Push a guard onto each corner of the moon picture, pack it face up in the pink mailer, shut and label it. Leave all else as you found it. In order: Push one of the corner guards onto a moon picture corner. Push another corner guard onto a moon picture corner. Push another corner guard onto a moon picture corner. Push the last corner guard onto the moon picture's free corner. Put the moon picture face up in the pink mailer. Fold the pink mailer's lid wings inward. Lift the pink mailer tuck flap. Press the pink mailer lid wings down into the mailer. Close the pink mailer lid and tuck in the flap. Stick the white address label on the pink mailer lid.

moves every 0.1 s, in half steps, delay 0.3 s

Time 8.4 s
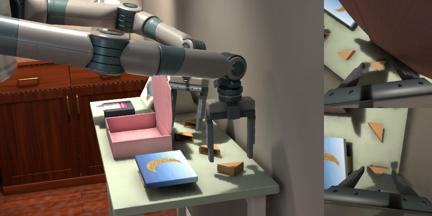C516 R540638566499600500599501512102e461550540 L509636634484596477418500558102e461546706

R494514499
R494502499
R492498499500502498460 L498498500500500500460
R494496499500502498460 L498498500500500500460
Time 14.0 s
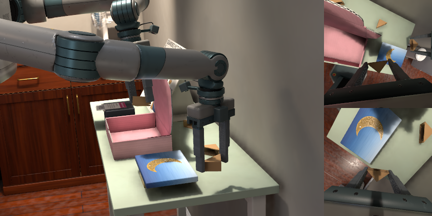C516 R524629539500600501575500567076e450543500 L476599589514598483549479416076e468525685

R484500482500480500500 L458572484515582480500
R484500484500480500500 L464578483517582478500
R483502488500480500500 L472580484517582478500
R485506492500482500500 L484580484517576480500
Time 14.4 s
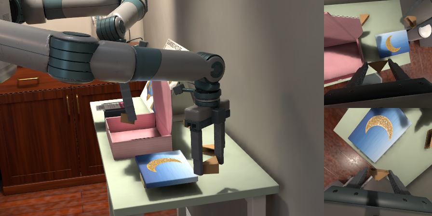C516 R521629536500600501566500575076e448543496 L468611586518597484501484401076e469528679

R489508494500484500500 L494572485514566484500
R492506499500488500500 L502552488511548489500
R494502501 L501530494507528493500
L500512498
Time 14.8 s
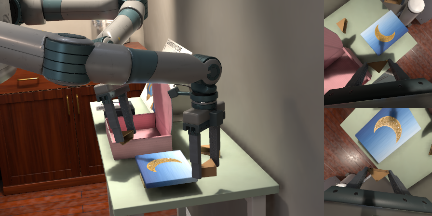C516 R519630534500600501558500582076e446544493 L465625583522596485456496410076e469532671

hold
hold
hold
hold
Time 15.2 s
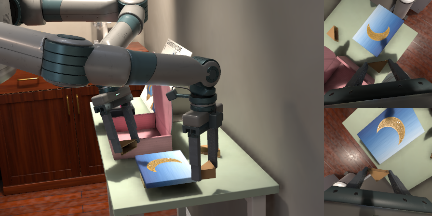C516 R519631534500600501555500583076e446544493 L465629582523596485446500416076e469534669

hold
R501498504 L497500504500502500500
R501498506
hold
R499498504
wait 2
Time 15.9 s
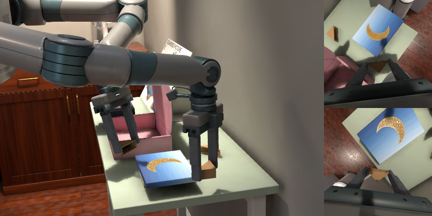C516 R519631534500600501555500583076e446544494 L465629582523596485445500417076e469534669

R495514505 L502516502500496500500
R495530509 L506532503500494500500
R490540513 L508542499
R486536512 L513536494
R480524514 L515522490
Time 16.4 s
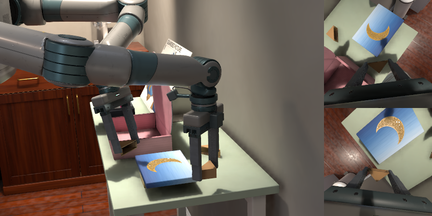C516 R519633535500600501555500583076e446545494 L465631582523596485446500416076e469535669

R476510515 L518510488
R474500517 L522502487
R471498518 L524498485
R471498520 L524498483
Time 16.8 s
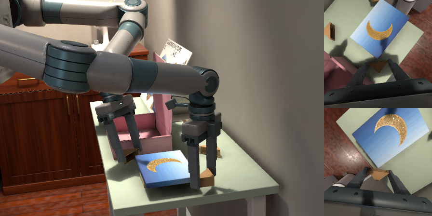C516 R517638536500600501555500583076e446548494 L468636581523596486447500415076e469539667

R471498520 L524498483
R471496520500502500500 L525498481498502498500
R471496518 L524498483
R476496513 L519498490
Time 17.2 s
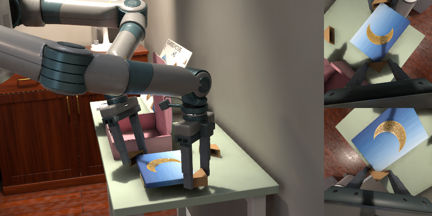C516 R513638539500600501555499583076e444548492 L472637578523596486447500415076e469539665

R483498504 L514498502
R491498505 L506496503
R497498508 L502496502
R499498508 L500496500
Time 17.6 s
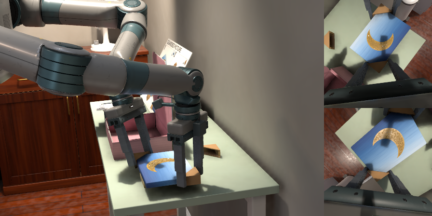C516 R509638541501600500556500583076e443548491 L475637576523596485446500416076e468539664

hold
hold
hold
R497498504500500500520 L500496500500498500519
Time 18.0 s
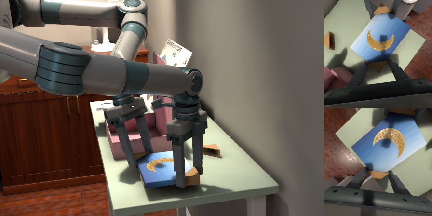C516 R509638541500600500556500583076e444548491 L475637576523596485446500416076e468539664

hold
R497498504
hold
R498492502 L498494502
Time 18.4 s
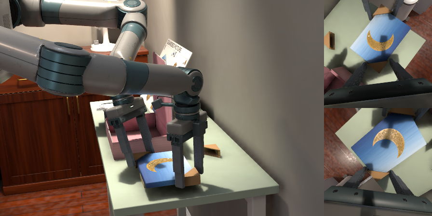C516 R509638541500600500556500583096e444548491 L476637576523596485446500416096e468539664

R498466502e506480503 L498468502
R498438502500504500500 L497436504
R499428504500520500500 L499400506500494500500
R499440508500538500500 L498382512500488502500
R500458512500560500500 L502374518499482504500
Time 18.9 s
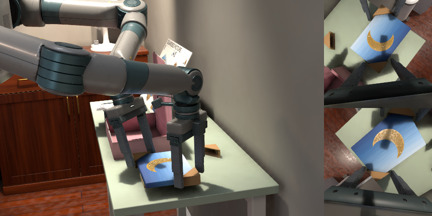C516 R509636541500600500556500583096e444545490 L476634576523596486447500415096e469536664

R502476516500576502500 L505376527499476506500
R503486523500584502500 L507384535499474506500e496420532
R505490527500588500500 L509390541499472506500e494426533
R506492529498588500500 L510398548499474506500
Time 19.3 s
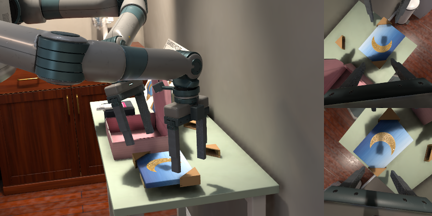C516 R509626543500600501578500563096e444541490 L476613578523596487454499411096e469523668

R506494531498588500500 L512404550501474506503
R508496533500588500500 L513410552501474504500
R507498537500588500500 L515414554501474504500
R509498538500588500500 L516418561501472504500
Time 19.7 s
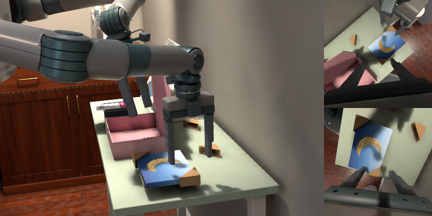C516 R510625546500600500597500523096e446542494 L478597584522597490467497406097e468511675

R511498542498588500503 L518420563499474504500
R512498544498588500500 L521424567499474504500
R512498548498588498500 L527428572501474504500e481460556
R513498554500588498500e524504548 L532434579501474504500e480466558
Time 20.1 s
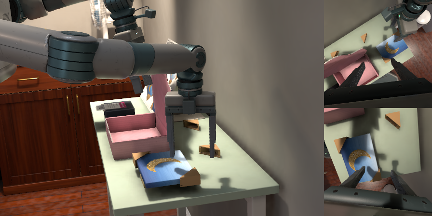C516 R512625552499600500596501472096e449543498 L481583593521598493482497402099e466503683

R515500558500588498500 L539440586502476502500e478470564
R518500565500588500500 L544450595500476502500
R519500571500588500500 L549464601502478502500
R521500573500588500500 L553484604502478502500
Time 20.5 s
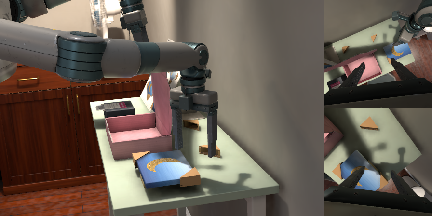C516 R515625560500600500570500428099e452544505 L486571605520598496497497400099e462496693

R521500573498588500503 L555502604502478502503
R521500569498588500500 L553520600502478500500e484522560
R520500565500588498500 L552536594502478500500e487528553
R516500559500588498500 L547548587502478500500e490532545
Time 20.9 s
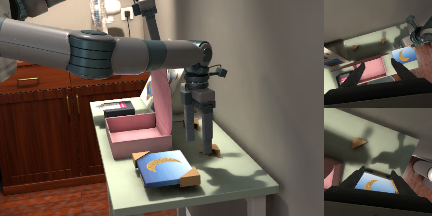C516 R518626572499600500525501403100e457545517 L494566622518598499510497401099e458496705

R515502552500588498500 L542556580502478500500e493538539
R512502548500588500500 L537560571502476500500
R512502544500588500500 L532564567502476500500
R511500540498588500500 L530568560502476500500
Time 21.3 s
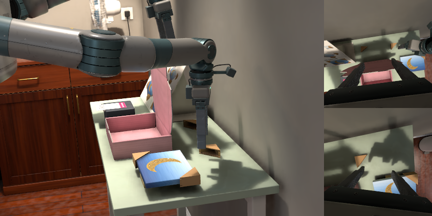C516 R522626583499600500474500403102e459547527 L503572638517598502523498403102e456501714

R509500536498588498500 L527570558500476500500
R510500534498588498500 L525574554502476498500
R508502529500588498500 L523576552502476498500e503544510
R508502529500588500500 L522580547502476498500e503542506
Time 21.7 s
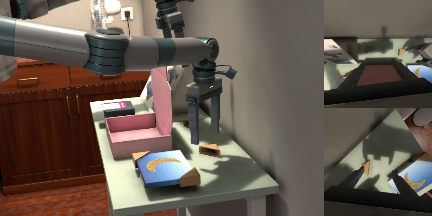C516 R525627591499600500426499433102e461548536 L510585650516599505538499407102e456508719

R507502525500588500500 L518584547502474498500e503542504
R507502525500588500500 L519588543502474498500
R505504523500588498500 L515592540502474498500
R505506521500588498500 L515598536500476498500
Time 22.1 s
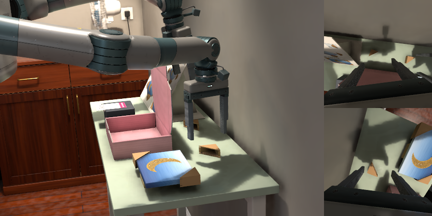C516 R526627595500600500404500472102e461549542 L514597658515598508549500413102e455515721

R504508519500586500500 L512604532502476498500
R502508512500578500500 L509604523502478498500
R499510508500566500500 L504596515502482498500e511556479
R497506504500544500500 L501568506500488498500
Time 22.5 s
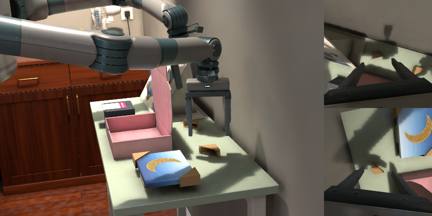C516 R528628600500600500403500523102e461550547 L517613665514598511562500421102e456524721

R498504500500526500500 L500540502500492498500
hold
hold
hold
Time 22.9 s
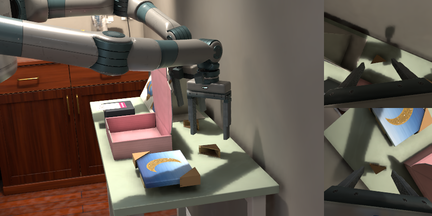C516 R528630601500600500417500556102e461551549 L518628667513598513569500428102e457532719

hold
hold
R496496497
R495496495 L497496496
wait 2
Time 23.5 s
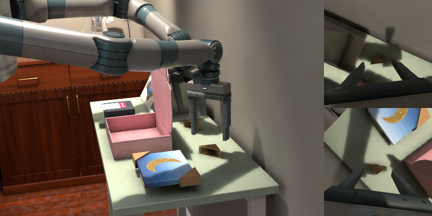C516 R528630601500600500419500558102e461551550 L518630668514598513570500429102e457532719

R497498496
hold
hold
hold
